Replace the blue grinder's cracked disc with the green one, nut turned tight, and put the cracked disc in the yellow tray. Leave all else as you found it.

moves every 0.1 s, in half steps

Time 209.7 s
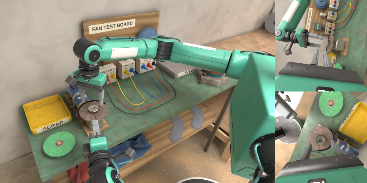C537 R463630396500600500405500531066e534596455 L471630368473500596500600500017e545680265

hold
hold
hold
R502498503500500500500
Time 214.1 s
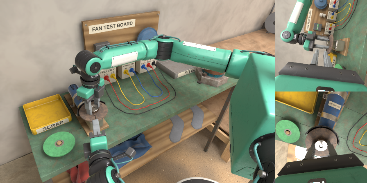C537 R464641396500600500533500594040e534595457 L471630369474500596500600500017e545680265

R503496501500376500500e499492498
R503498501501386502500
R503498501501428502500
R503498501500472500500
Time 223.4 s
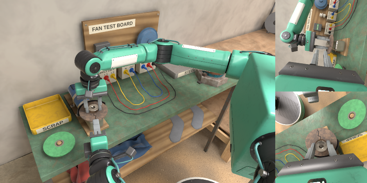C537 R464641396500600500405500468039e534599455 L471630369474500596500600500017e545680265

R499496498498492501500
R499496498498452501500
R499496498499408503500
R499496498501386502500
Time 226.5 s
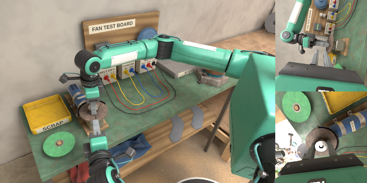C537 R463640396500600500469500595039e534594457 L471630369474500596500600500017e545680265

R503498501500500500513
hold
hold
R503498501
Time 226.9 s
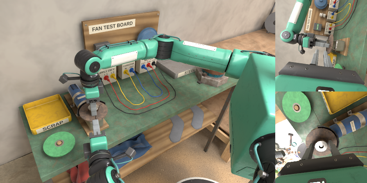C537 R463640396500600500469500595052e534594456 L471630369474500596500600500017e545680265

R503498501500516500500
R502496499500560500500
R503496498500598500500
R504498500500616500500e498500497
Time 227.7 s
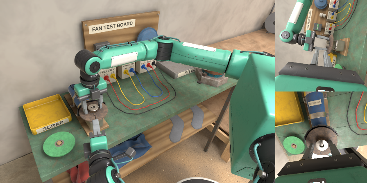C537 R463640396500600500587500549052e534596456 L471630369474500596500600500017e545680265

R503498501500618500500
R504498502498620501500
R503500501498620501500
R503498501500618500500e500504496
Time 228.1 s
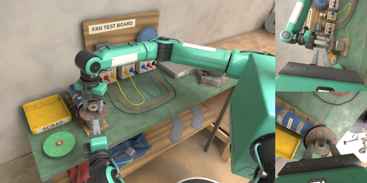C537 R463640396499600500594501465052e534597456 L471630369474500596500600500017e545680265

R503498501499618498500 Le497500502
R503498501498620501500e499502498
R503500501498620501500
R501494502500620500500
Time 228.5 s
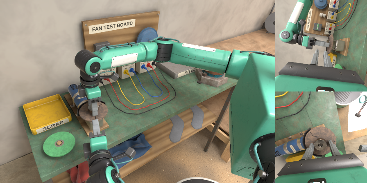C537 R463640396499600500533500406052e534598456 L471630369474500596500600500017e545680265

R503498501499618498500
R503498501498618501500e497508495
R503498501498620501500
R504498502498620501500
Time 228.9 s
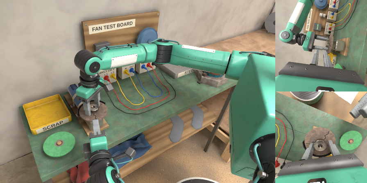C537 R463640396500600500449500414052e534600455 L471630369474500596500600500017e545680265

R503500501498618501500e497506495
R503498501500618500500
R503496501500620500500
R503498501498620501500e501512497
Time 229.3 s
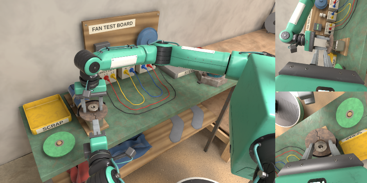C537 R463640396500600500404500473052e534601455 L471630369474500596500600500017e544680265

R504500502498600501476
R504498502498556501500
R503498501
R501498502500502500500
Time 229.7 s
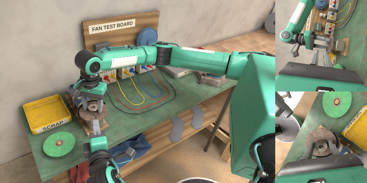C537 R463640396499600500402499520052e534603455 L471630369474500596500600500017e545680265

hold
R503498501
hold
hold
R501498502501482502500
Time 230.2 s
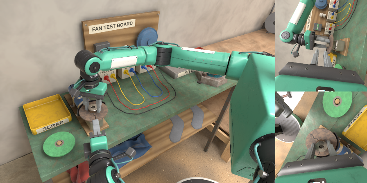C537 R463640396500600500402500520039e534603454 L471630369474500596500600500017e545680265

R501496502501438502500
R501496502500398500500e497484499
R500496500501382502500
R498496501501380502500
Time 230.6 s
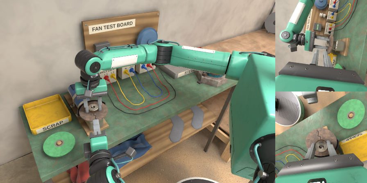C537 R464640396500600500408500460039e534601455 L471630369474500596500600500017e544681265

R498496501501380502500
R496496500501380502500e499486498
R496496500501380502500
R494496499501380502500
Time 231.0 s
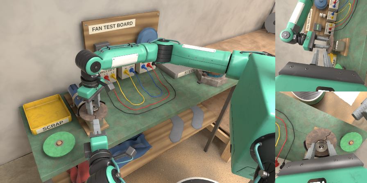C537 R464640396500600500471500404039e534599456 L471630369474500596500600500017e544680265

R494496499501380502500
R493496497501378502500e497486495
R495496496499378503500
R494496494499380503500
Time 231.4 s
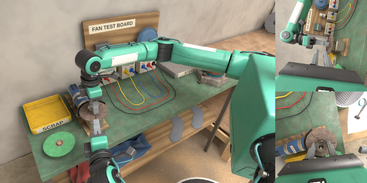C537 R464640397501600500555500416039e534598456 L471630369474500596500600500017e544680265

R496496493499380503500
R496496493499378503500e497492495
R497498492499378503500e499492498
R497498492499380503500e498494497
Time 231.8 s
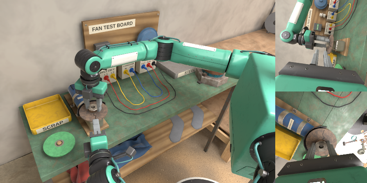C537 R464640397501600501599500487039e534596456 L471630369474500596500600500017e545680265

R499498491498380501500e497494495
R499498491498378501500
R501498490498378501500
R502496492498378501500
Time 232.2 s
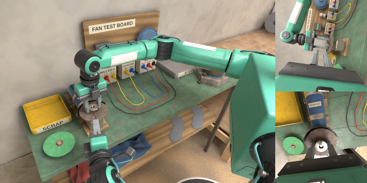C537 R463640397500600501581500559039e534595456 L471630369474500596500600500017e545680265

R502496492500378500500e497492495
R503492493500396500500
R503488493498442501500
R504486495
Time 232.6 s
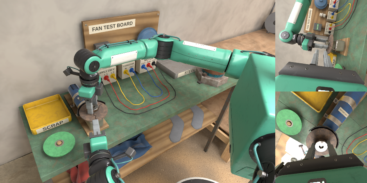C537 R463639396500600500515500599039e534594456 L471630369474500596500600500017e545680265

hold
hold
hold
hold
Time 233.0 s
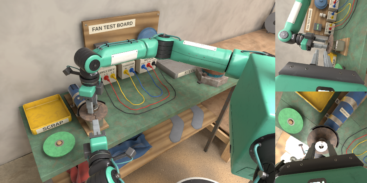C537 R463638395500600500514500599039e534594456 L471630369473500596500600500017e545680265

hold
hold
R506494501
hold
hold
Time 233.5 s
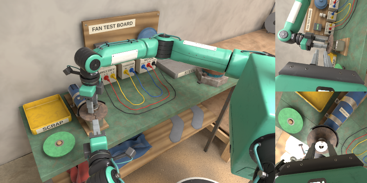C537 R464638396500600500514500599039e534594456 L471630369474500596500600500017e545680265

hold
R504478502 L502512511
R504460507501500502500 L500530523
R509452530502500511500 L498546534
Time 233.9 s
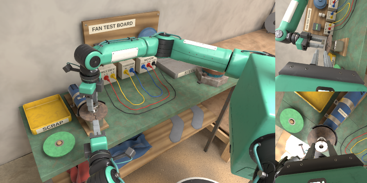C537 R464634396499600500514500599040e534592457 L471633371474500596500600500017e545681266

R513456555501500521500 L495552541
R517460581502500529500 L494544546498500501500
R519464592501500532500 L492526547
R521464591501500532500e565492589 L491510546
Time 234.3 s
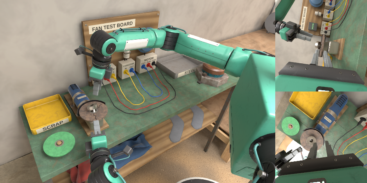C537 R466626411480598501514501599028e544589473 L469642380474500596500600500017e546684273

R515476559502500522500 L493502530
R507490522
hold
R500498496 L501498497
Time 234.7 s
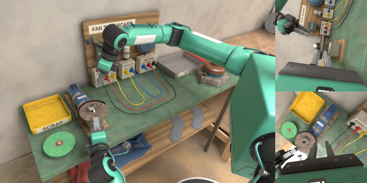C537 R468623419470595502513502599028e550588481 L467643384474500596500600500017e545683276

hold
R503498501500500500528 L503498501
R502500499498502497500
R500504493496508493500
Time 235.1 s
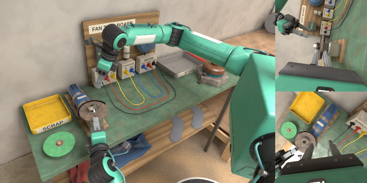C537 R468623419471596502514502599056e550588481 L467643384474500596500600500017e545683276

R498506485493514485500
R496508482490518480500
R493510478488520477500
R495512477488524477500
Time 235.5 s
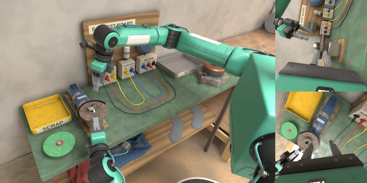C537 R467625416482598499524506597056e545589475 L467643384474500596500600500017e545683276

R495512477487524475500
R495510477487524475500
R493510478487522475500
R492510476488522477500
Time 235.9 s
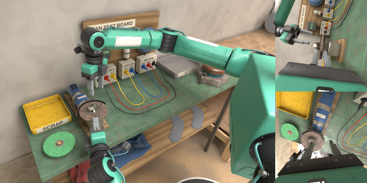C537 R465628410502599490544508589056e540592467 L467643384474500596500600500017e545683276

R494510475488524477500
R494510475487524475500
R494508475487524475500
R494508475487524475500
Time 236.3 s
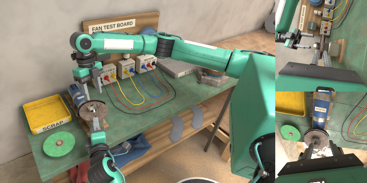C537 R463630405518596479560506579056e535594458 L467643384474500596500600500017e545683276

R492508476488522477500
R493508478487522480500
R496506482489518483500
R497504488493512485500
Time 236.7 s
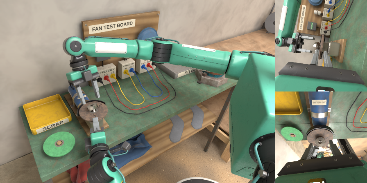C537 R461632400529590467573502569056e532597451 L467643384474500596500600500017e545683276

R500500493496508490500
R502498496
hold
hold
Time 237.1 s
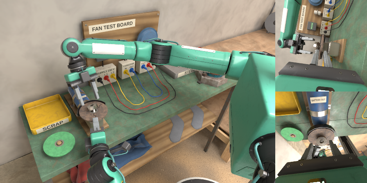C537 R460632399531588465575500566056e531597448 L467643384474500596500600500017e545683276

R504500500499500503497e498496501
R508512497e501502506
R513524494
R515528490
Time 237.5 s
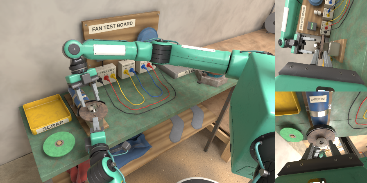C537 R461635398530589465575501566053e532598450 L467642384474500596500600500017e545683276

R514526492
R508514495
hold
hold
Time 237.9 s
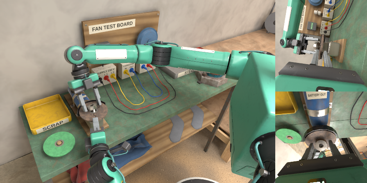C537 R463639397530588465575501566053e532601451 L467643384474500596500600500017e545683276

R503498501500498500475
hold
hold
hold
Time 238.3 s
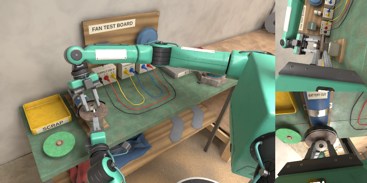C537 R463639397531588465575500567040e532601451 L467643384474500596500600500017e545683276

hold
hold
R503478501
R504460502501500502500
R505460508503496508500
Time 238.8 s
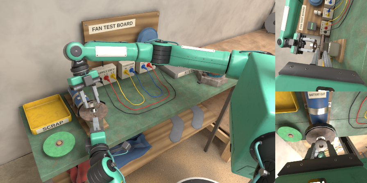C537 R463634397530589466574501567040e532599451 L467643384474500596500600500017e545683276

R509470518507490515500 L504496502
R511478529510484520500 L500498514
R512482535513478525500 L497498525
R512484538514478527500e519480542 L496498528
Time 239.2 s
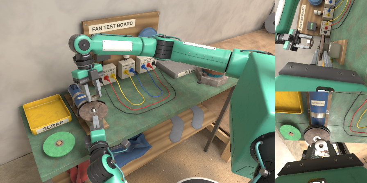C537 R465630403519595476565506576040e535596458 L467643387474500596500600500017e544683278

R512484538514478527500e522478543 L496496524
R511484536514478527500 L498496513
R511482536514478527500
R509482534514478527500
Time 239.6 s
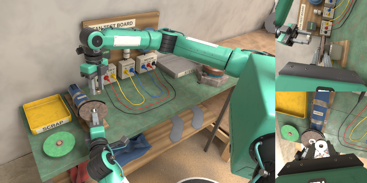C537 R466627411502599488550509586040e540592468 L466642389474500596500600500017e542684280

R509482534514478527500 L503498501
R509482534512478528500
R511482536512478528500 L503498501500500500483
R512482535514478527500 L503498501
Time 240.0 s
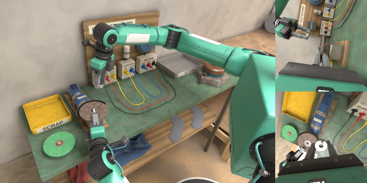C537 R468624419483599496533509594040e547590477 L466643390474500596500600500006e542683280

R511482533514478527500
R510482531514478527500
R509482530513480525500
R507486522510484520500
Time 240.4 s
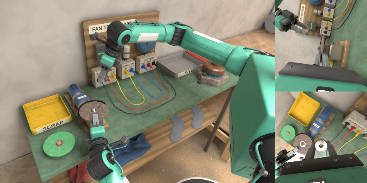C537 R469621425465594502517504598040e554589485 L466643390474500596500600500006e542683280

R504490514506490513500
R504494507504494507500
hold
hold
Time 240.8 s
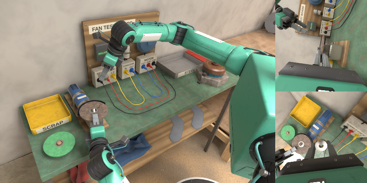C537 R470620427461592503513503599040e557589488 L466643390474500596500600500006e542683280

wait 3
R501498497 L501498497
hold
L502498496
hold
hold
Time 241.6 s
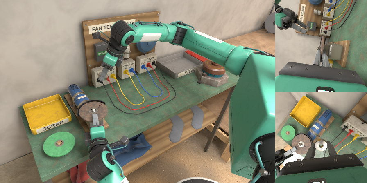C537 R469620426461592503513503599040e556589488 L466643390474500596500600500006e542683280

L501476497
L501456497
L497444499
L490448506500500500500
